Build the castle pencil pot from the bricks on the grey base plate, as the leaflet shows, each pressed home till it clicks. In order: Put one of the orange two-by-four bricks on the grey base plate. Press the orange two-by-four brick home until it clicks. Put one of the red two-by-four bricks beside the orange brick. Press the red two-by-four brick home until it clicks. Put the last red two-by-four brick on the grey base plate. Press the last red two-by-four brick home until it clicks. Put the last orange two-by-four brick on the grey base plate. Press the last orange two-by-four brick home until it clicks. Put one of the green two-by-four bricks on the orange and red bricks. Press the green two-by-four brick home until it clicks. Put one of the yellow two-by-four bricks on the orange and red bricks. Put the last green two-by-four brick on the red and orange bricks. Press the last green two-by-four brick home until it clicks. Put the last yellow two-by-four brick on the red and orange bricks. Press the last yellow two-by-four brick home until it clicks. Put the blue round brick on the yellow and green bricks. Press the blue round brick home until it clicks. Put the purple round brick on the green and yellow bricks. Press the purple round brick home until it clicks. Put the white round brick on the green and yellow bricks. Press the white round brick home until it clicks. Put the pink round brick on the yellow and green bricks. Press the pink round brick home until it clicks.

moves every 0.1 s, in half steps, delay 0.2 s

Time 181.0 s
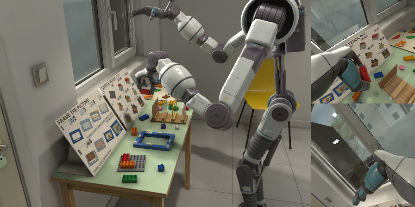C522 R477539725448521417415480548119t521486652i530630654m506630655e614607735 L481634625504598518590505456038t521483653i522405655m509444579e568632524

L493500372496438500500
L495502372496438500500
L495504372496440500500
L493506372496440500500
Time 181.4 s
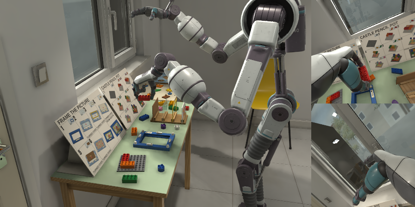C522 R477539725448521417415480548119t521486652i530630654m506630655e614607735 L479633596495598518600504504038t521483653i522405655m509444579e581635517

L493512374498438498500
L493516374498438498500
L493522374496438500500
L493528376496438500500e525512509
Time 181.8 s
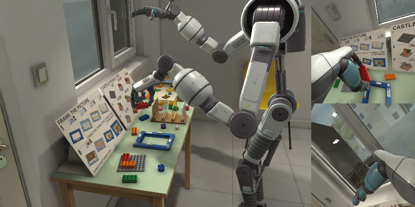C522 R477538725448521417415480548119t521486652i530630654m506630655e614607735 L477635573489598516591503540038t521483653i522405655m509444579e590638516

L494538380496438498500e521512513
L494548382496438498500e515512519
L494564390498436498500e513514527
L496580398498436498500
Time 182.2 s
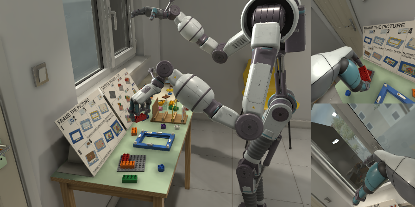C522 R477538725448521417415480548119t521486652i530630654m506630655e614607735 L474641548484598509566503575038t521483653i522405655m509444579e595640519

L495596416496438498500
L496606434496440498500
L498608458496444500500e491520559
L499598478496452500500e487516555
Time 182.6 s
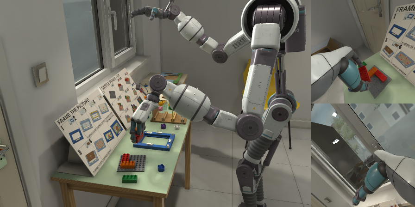C522 R477539725448521417415480548119t521486652i530630654m506630655e614607735 L473662529483598501523503597038t521483653i522405655m509444579e596644528

L500574492498470500500e490510541
L500546498498486500500e497504522
L502524500
L502512500498498498500
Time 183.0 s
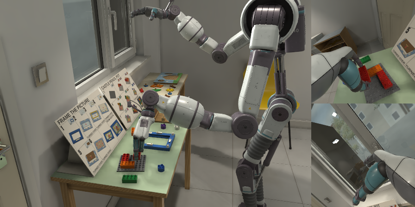C522 R477538725448521417415480548119t521486652i530630654m506630655e614607735 L472674527482598497505504600038t521483653i522405655m509444579e595646536

hold
hold
hold
hold
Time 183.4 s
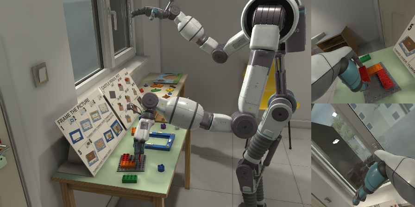C522 R477539725448521417415480548119t521486652i530630654m506630655e614607735 L473676527483598496504504600038t521483653i522405655m509444579e595647537

L504508498
L506514498
L504520498
L500520498
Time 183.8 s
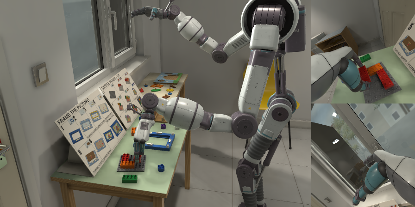C522 R477539725448521417415480548119t521486652i530630654m506630655e614607735 L473677526483599496504504600038t521483653i522405655m509444579e595647537

L498520500
L498518500
L498516500
L500514500
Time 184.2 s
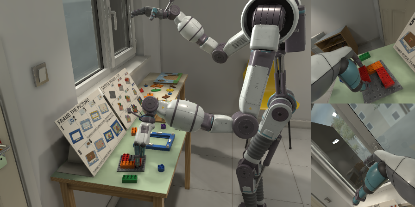C522 R477539725448521417415480548119t521486652i530630654m506630655e614607735 L473681526483599496504504600038t521483653i522405655m509444579e596647537

L500510500
L500508500
hold
hold
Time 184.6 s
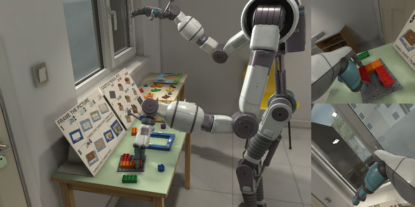C522 R477538725448521417415480548119t521486652i530630654m506630655e614607735 L473683526483599496504504600038t521483653i522405655m509444579e596647538

L500506500
L500508502t502484499i502515498
L500510502
L500512500
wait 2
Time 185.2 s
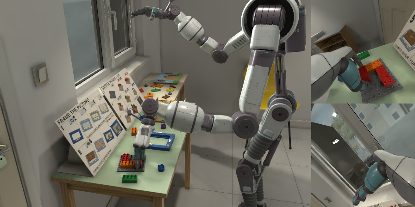C522 R478538725448521417415480548119t521486652i530630654m506630655e614607735 L473683526483599497504504600038t521483653i522405655m509444579e596647538

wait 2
L498506500t501488499i501512499
L498502500t500496500i500504500
L498500502t500501500i500499500
L500496502
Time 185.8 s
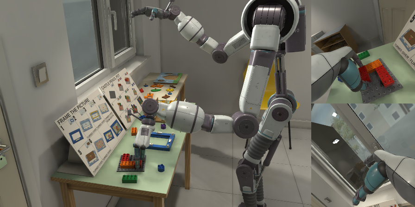C522 R477539725448521417415481548119t521486652i530630654m506630655e614607735 L473683526483599497505503600038t521483653i521404655m509444579e596647538

L500486500t500501500
L500474500t500501500i500499500e496496492
L500466504502500500500t500503500i500497500e494496492
L503466510504500500500t500506500i500492500m500501504e494498498
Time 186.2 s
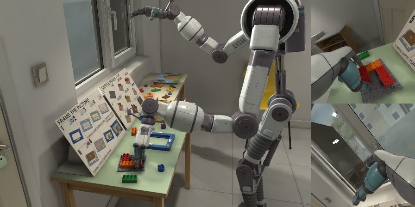C522 R477538725448521417415480548119t521486652i530630654m506630655e614607735 L473681526483599497504504600041t521485653i521403655m509444579e596647537

L504476532510502499500i500492500m500502508e497504514
L505490552516504499500t500503500m500502509e499506526
L505502554518502499500i500498500m500501509e502508530
L502508540514502499500t500499500m500500506
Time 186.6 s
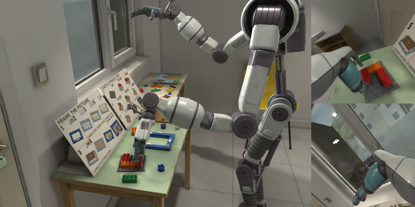C522 R477538725448521417415480548119t521486652i530630654m506630655e614607735 L473676531483599502505499600049t521490653i521395655m509446584e595648540

L501514520m500499504
L500518506m500499502
L502526500
L502532500m500500501
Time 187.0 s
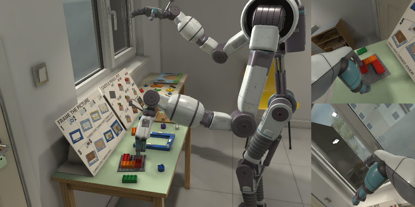C522 R477539725448521417415480548119t521486652i530630654m506630655e614607735 L474677538484598510507491599049t521490653i521394655m509446592e596648543

L502540500502500500500
L500544500
L500544500
L500538500
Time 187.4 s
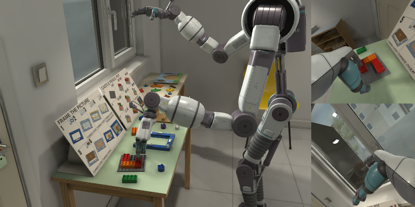C522 R478538725448521417415480548119t521486652i530630654m506630655e614607735 L474679538482598507507494600048t521490653i522396654m509446593e597648543

L500516500i500497500
L500492502e498500498
L498476500i499496500e494498496
L498462500e490496497
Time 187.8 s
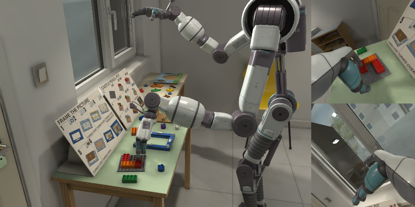C522 R478539725448521417415481548119t521486652i530630654m506630655e614607735 L474680538483598506507496600048t521490653i522396654m509446593e597649543

L500470502i499500500
Li500501500
hold
Li500501500
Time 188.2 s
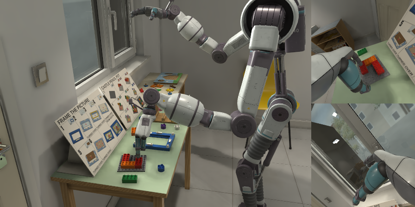C522 R478538725448521417415480548119t521486652i530630654m506630655e614607735 L474674538483598510507491599050t521490653i521393654m509446593e595648543

L500502498
hold
hold
L502502500
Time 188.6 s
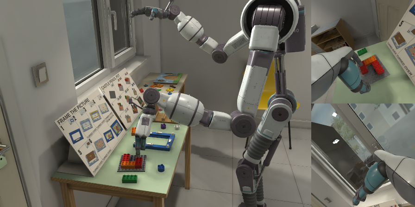C522 R477538725448521417415480548119t521486652i530630654m506630655e614607735 L474674538483598510507491599049t521490653i521394654m509446593e595648543

hold
hold
hold
L500486500498508498500t500498500i500503500
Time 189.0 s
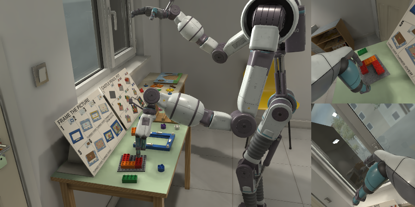C522 R477538725448521417415480548119t521486652i530630654m506630655e614607735 L474674538483598510507491599049t521490653i521394654m509446593e595648543

L496470508496518498500t500495500i500506500
L492452536496534500500
L486446571496548500500t500495500i500505500
L481456597496556500500t500501500i500501500e491490474
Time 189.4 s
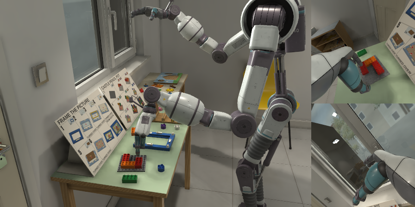C522 R477538725448521417415480548119t521486652i530630654m506630655e614607735 L474670540485598510515493599045t521487653i521398654m509446593e595647539

L480472609496558502500t501495500i501506500m500500499e489490479
L480488613498558502500t500499500i500501500m499500500e491492482
L478496615498558504500t500498500i500502500e487494489
L476500613498558504500i500499500m500500501e483494489
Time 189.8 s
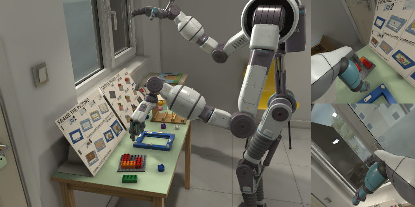C522 R477538725448521417415480548119t521486652i530630654m506630655e614607735 L471662560488599511552497586039t522484653i522403654m509446592e592645535

L478504615500558504500i500499500e479492489
L480506615500558504500
L478510615502560504500
L478522611502560504500
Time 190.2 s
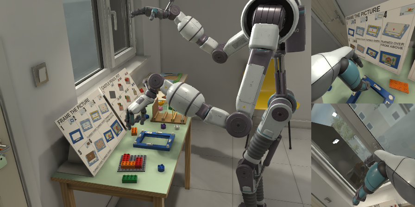C522 R477539725448521417415480548119t521486652i530630654m506630655e614607735 L467662583491599513582500558038t521483653i522402654m509446593e587644533

L480536603502558506500
L484554579502552506500
L489564551504544504500e492488472
L495556522504526504500e501492476
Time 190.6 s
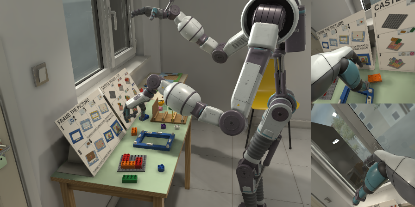C522 R477539725448521417415480548119t521486652i530630654m506630655e614607735 L464669607495599515599503516038t522483653i521402654m509446593e581641533

L498538506504510502500
L500522502
L500510500
L500504500
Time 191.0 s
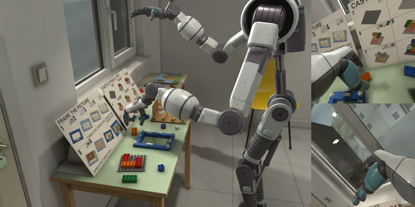C522 R477538725448521417415480548119t521486652i530630654m506630655e614607735 L463677610496599516600504504038t522483653i521402654m509446593e581640530

hold
hold
hold
hold
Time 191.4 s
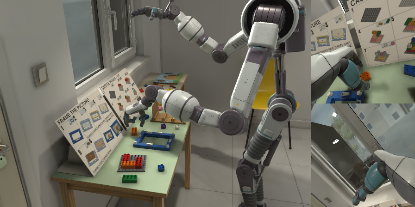C522 R477538725448521417415480548119t521486652i530630654m506630655e614607735 L463678611495598517600504504038t522483653i521402654m509446593e582641530

hold
L498500502
L498500502500502500500
hold
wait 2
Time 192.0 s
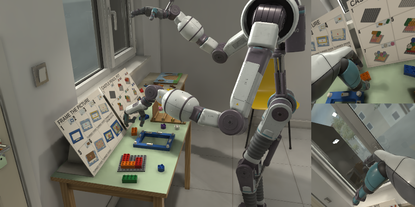C522 R477538725448521417415480548119t521486652i530630654m506630655e614607735 L463678611496598517600504503038t522483653i521402654m509446593e581640530

L500510500t500497500i500503500
L500520500t500493500i500507500
L500528500500502500500t500490500i501510500
L500528500t500489500i501511500
L500524500t500490500i501511501
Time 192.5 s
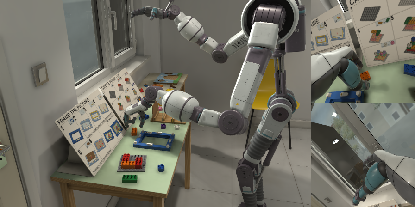C522 R477539725448521417415480548119t521486652i530630654m506630655e614607735 L463681611496598517600504503032t522479653i522406654m509446593e582641530

L500516500t500490500i501510501
L500508500t500492500i501504500
Lt500501500i501503500
Lt500494498i501510497m500500498
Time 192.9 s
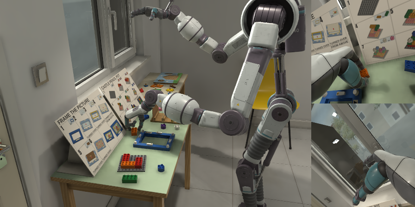C522 R477538725448521417415480548119t521486652i530630654m506630655e614607735 L463685611496598517600504502015t522467654i523418656m509446593e583641530

L500502500t501487496i502519495m500501496
Lt502481495i503520494
Lt502481495m500500496
Lt502480495i503519494m500500496
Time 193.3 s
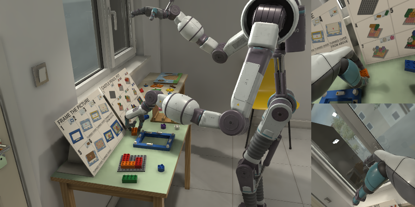C522 R477539725448521417415480548119t521486652i530630654m506630655e614607735 L463685611496598517600504502013t521467653i523421655m509446591e583641530

Lt502481495m500500496
Lt502482495m500500496
L500496500i503518495m500500496
L500478500500496500500
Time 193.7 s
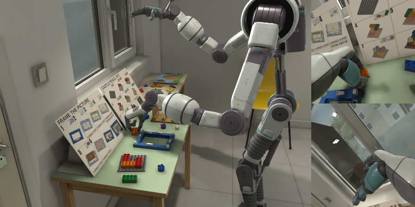C522 R477539725448521417415480548119t521486652i530630654m506630655e614607735 L463685611496598517600504502013t521467653i523421655m509446586e583641530

L500456496500488502500t502483496i503517495m500500496
L503426480500470500500t502484496
L506408458500454500500i502517495m500499497
L508412429500442500500t502485496i502516495e511512527
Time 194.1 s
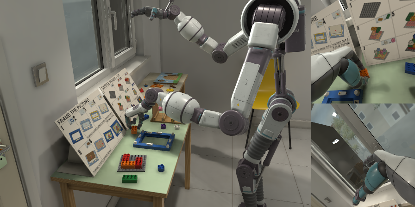C522 R477538725448521417415480548119t521486652i530630654m506630655e614607735 L463679610494598517600505508013t521467653i524421655m509446581e584642532

L511436405498438500500m500498498
L510460387498438498500t502486497i502515496m500499499
L510474381498440498500t502485497
L509486377498438498500t502484496i502515496e513506509
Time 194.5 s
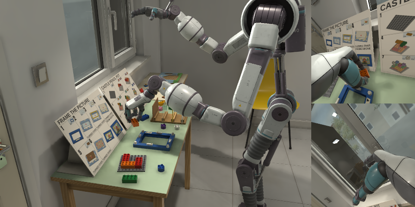C522 R477539725448521417415480548119t521486652i530630654m506630655e614607735 L464663594487598515588504547014t521467653i523421655m509444579e588645537

L511496379496438498500
L509500377496438500500
L509506377496438498500t502486497i502515496
L510520379498438498500e493502512
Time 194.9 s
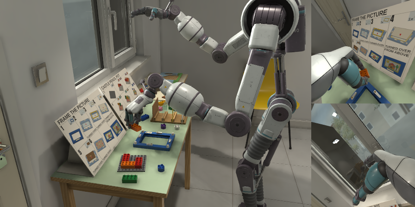C522 R477538725448521417415480548119t521486652i530630654m506630655e614607735 L465661569483598509561503579014t522467653i523421655m509444578e590646539

L510532387498440498500i502514496
L507552409496444498500t502487497
L505562438496452498500i502513496
L502556470496470500500
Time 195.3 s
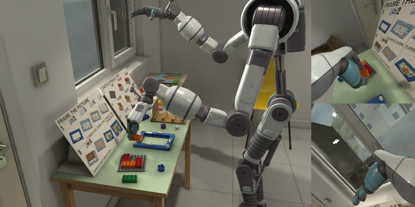C522 R477539725448521417415481548119t521486652i530630654m506630655e614607735 L466665545482598502523503597014t522467653i523421655m509444578e589647543

L501540488498486500500
L502522498t501485496i502514496
L500510498
Lt501484496i502515496
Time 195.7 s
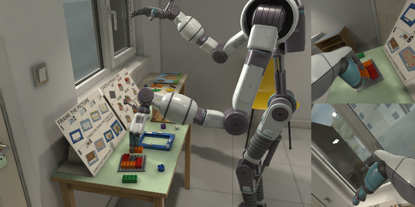C522 R477539725448521417415481548119t521486652i530630654m506630655e614607735 L467675539482598497505504600014t522467653i523421655m509444578e589647548

L500502500498500500500t502484496
Li502516496
L500500500
hold
